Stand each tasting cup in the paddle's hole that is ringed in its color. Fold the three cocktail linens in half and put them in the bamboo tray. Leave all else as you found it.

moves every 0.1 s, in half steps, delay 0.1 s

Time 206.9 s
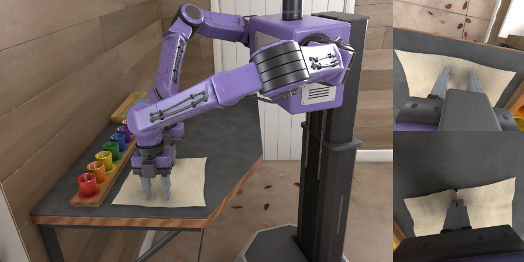C525 R470633481500600500599500488002e489535551 L465631436500600500401500512040e535542406

L498512502
L498510502
hold
hold
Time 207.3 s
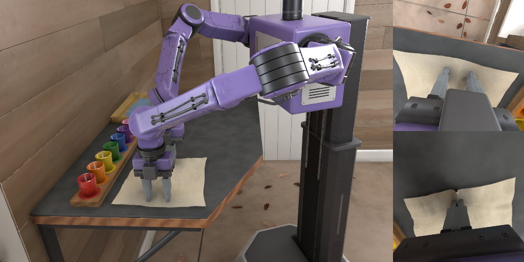C525 R470633481500600500599500488002e489535551 L465633436499600500401500512041e535543406

L500508500500500500493
hold
L498508500502500500493
L498508500502500500493
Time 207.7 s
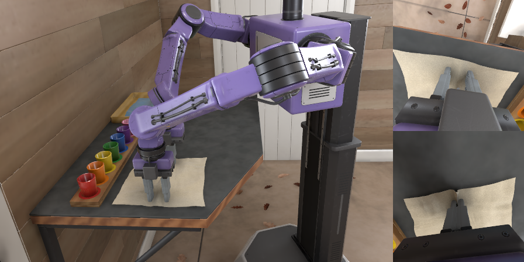C525 R470633481499600500599500488002e489536550 L465633436500600499401500512034e535543406

L498508500500500500493
L498508500500500500493
L498508500500500500493
hold
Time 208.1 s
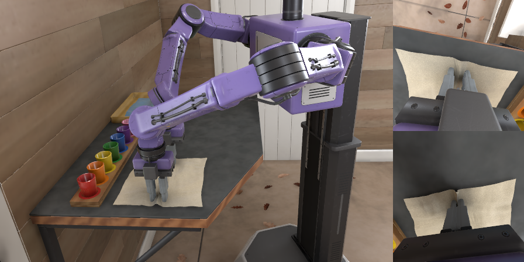C525 R470633481499600500599500488002e489536551 L465633436500600500401500512022e535543406

L498508500500500500493
hold
L498508498500500500496
hold
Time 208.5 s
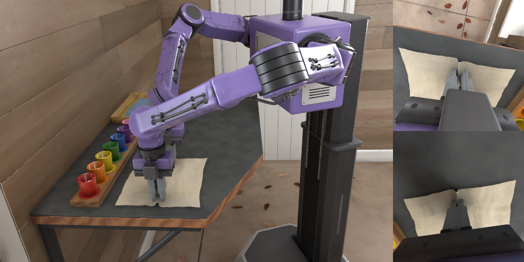C525 R470633481499600500599501488002e489536551 L465633436500600500401500512012e535543406

L498508498502500500497
hold
hold
hold
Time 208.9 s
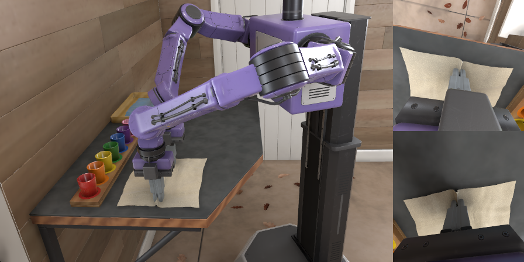C525 R470633481500600500599500488002e489536551 L465633436500600500401500512002e535543406

hold
L498508498500500500504
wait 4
R498496500 L498496498
R498482500e499492508 L498482498
R498462500e499482514 L498462500
R500444502 L500446502
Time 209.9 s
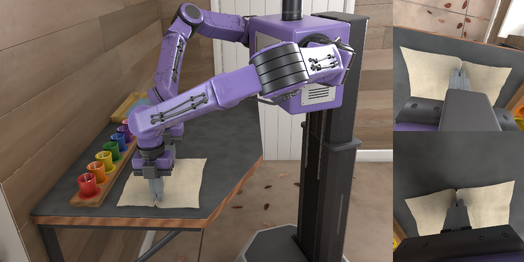C525 R469632481500600500599500488002e489535551 L464632436500600500401500511002e535543406

R502434502 L502436502
R502434502 L502434502
R502436500 L500434500
R500436500 L500436500
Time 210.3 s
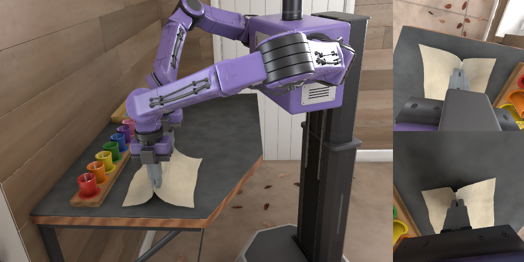C525 R470620481499600500599500488002e490530554 L465620436499600500401499512002e537538405

R500436500500500498500 L500436500
R500436502e505478514 L502436500
R500436504 L502436502500500498500
R497436506500498500500 L503438506500498498500
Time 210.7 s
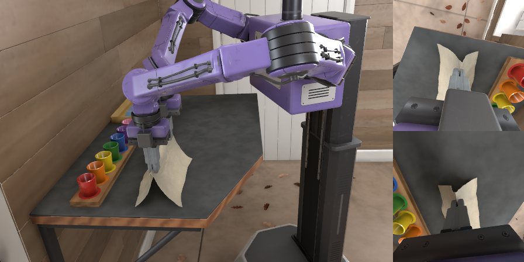C525 R470609481500600500599500488002e491524556 L465609436500600500401500512002e540533406

R491440515502492500500 L506440516500492498500
R486444523502484500500 L509444525500484500500
R481450534500478500500 L512448535500478500500
R478456540500476500500 L514454541500476500500
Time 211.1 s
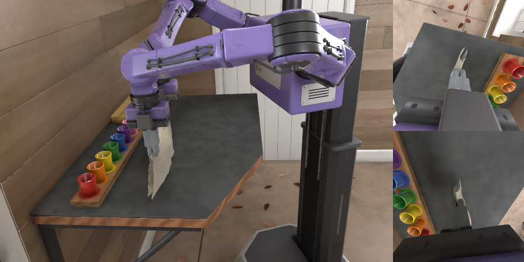C525 R468598484500600500600500494002e492520559 L466599439500600500400500506002e541529406

R476466545500474500500 L517464545500474500500
R474476545502472500500e486502544 L517474547500474500500
R476484543500472500500 L517484549500472500500
R474490543500472500500 L517490549500472500500
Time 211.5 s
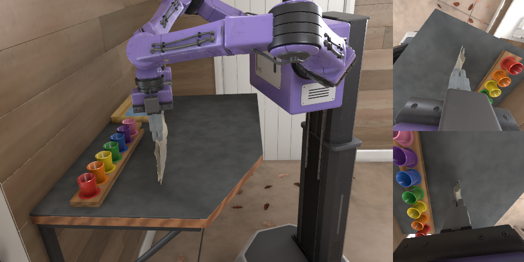C525 R464592491500600500599500510002e491518567 L468592447500600500400500490002e542526408

R474492543500472500500 L517492551500472500500
R474494543502472500500 L517492553500472500500
R476492541502472500500 L515492553500472500500
R476492539502474500500 L515492551500472500500
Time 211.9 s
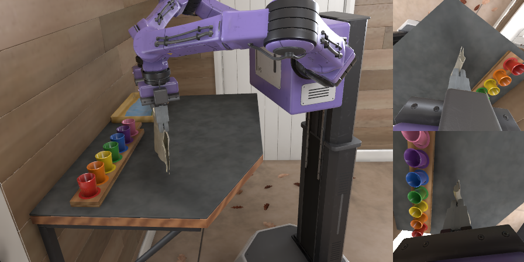C525 R460591498500600500597500525002e489519574 L471591454500600500403500475002e541524410

R478492536500474500500 L515492549502474500500
R479494532500476500500 L515492547502478500500
R484494526500480500500 L512494537502482500500
R488496519500486500500 L509496529500486500500
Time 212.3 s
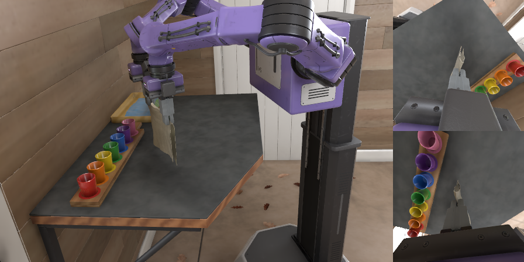C525 R456590504500600500592500540002e488520580 L474590463500600500408500460002e539522412

R493496511500492500500
hold
R500500502
L500500500
hold
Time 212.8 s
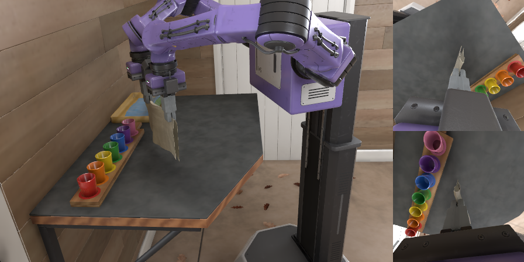C525 R454589507500600500589499546002e487521582 L475589467500600500411500455002e538522413

R500500500
hold
B500500496
B500500485
B500500470
R498500504 L498500504 B500500456
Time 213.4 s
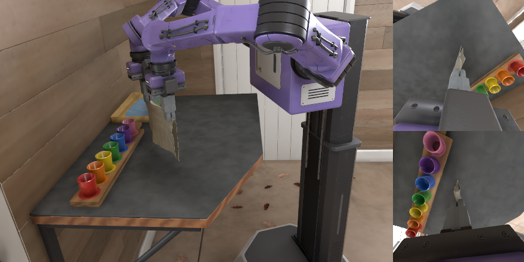C525 R454589508500600501590499544002e488521583 L474589468500600500410500456002e537522414

B500500444
R499500506 B500500434
B500500427
L500498502 B500500423
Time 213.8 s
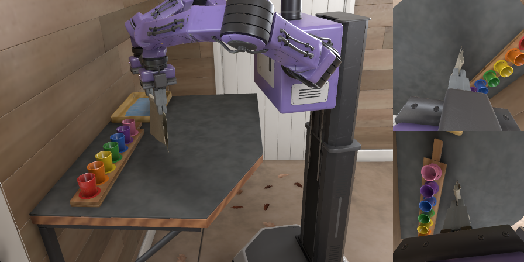C525 R453589528500600500595499531002e498521597 L466589485500600500405500470002e520522422

R502498502 B500500421
B500500421
B500500425
B500500432
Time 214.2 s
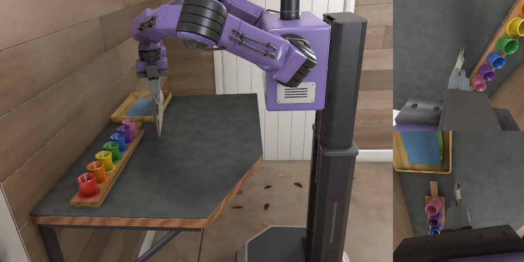C525 R456589557501600500600499509002e516521614 L460589512500600500400500492002e498522438

B500500441
R500500496 B500500451
B500500464
L500500496 B500500478
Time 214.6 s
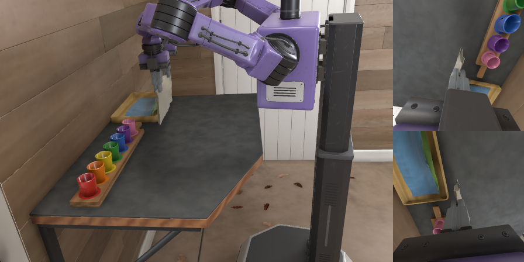C525 R464589579500600500600500491002e532521625 L459589534500600500400500509002e484522454

R500500496
L499500494
hold
hold
